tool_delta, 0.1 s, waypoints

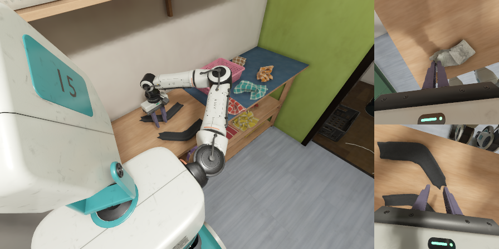R -201 662 607, 0 100 0, -74 0 -67, 40. L -534 704 279, 2 100 0, 91 -2 41, 6. Base. Camera 773, -7 75 66, 100 9 0

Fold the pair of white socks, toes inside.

R500500500 L500529481519499489495
